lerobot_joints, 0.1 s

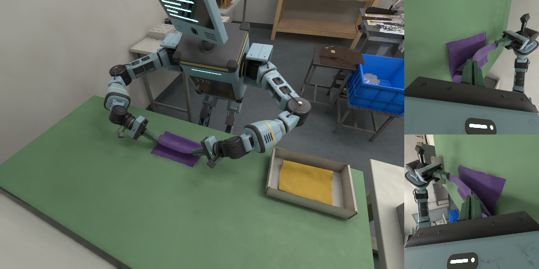R joints 113 44 -89 85 139 -54 -1, 577 -103 64, -3 86 -52, 33 -48 -81, 3. L joints 114 47 -91 89 138 -49 3, 574 112 62, 3 -85 -53, -30 -51 81, 2. Torso joints 333. Base. Camera 1030 388 751, -60 -31 -73, -41 91 -5
{"right_j1.pos": 113.1, "right_j2.pos": 44.0, "right_j3.pos": -88.7, "right_j4.pos": 85.3, "right_j5.pos": 138.8, "right_j6.pos": -53.6, "right_j7.pos": -0.7, "right_grip.pos": 2, "left_j1.pos": 114.0, "left_j2.pos": 46.8, "left_j3.pos": -90.6, "left_j4.pos": 89.1, "left_j5.pos": 137.7, "left_j6.pos": -49.2, "left_j7.pos": 2.6, "left_grip.pos": 2, "t1.pos": 332.5, "forward.pos": 0.0, "left.pos": 0.0, "turn_left.pos": 0.0}

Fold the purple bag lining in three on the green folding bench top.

{"right_j1.pos": 113.6, "right_j2.pos": 43.8, "right_j3.pos": -89.3, "right_j4.pos": 84.8, "right_j5.pos": 138.6, "right_j6.pos": -53.9, "right_j7.pos": 0.8, "right_grip.pos": 5, "left_j1.pos": 114.8, "left_j2.pos": 46.2, "left_j3.pos": -91.4, "left_j4.pos": 88.5, "left_j5.pos": 137.2, "left_j6.pos": -49.6, "left_j7.pos": 4.3, "left_grip.pos": 5, "t1.pos": 332.8, "forward.pos": 0.0, "left.pos": 0.0, "turn_left.pos": 0.0}
